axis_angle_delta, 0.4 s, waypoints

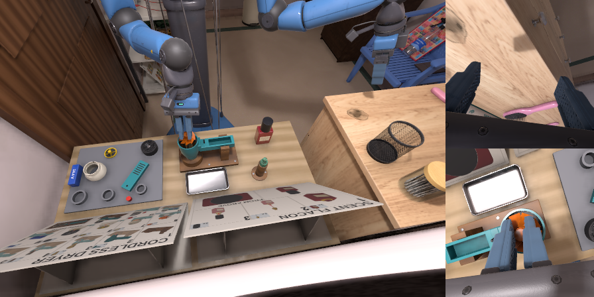R 484 -19 959, 41 -4 -91, -10 -99 0, 14. L 359 620 1045, 24 35 -90, -79 62 3, 94. Base. Camera 843 52 1461, -51 6 -86, 11 99 1

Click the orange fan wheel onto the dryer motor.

right position: 0.0 0.0 -0.9; rotation: 0.37 -0.81 0.44 0.1; gripper: 0.0
left position: 0.0 0.0 0.0
base: 0.0 0.0 0.0
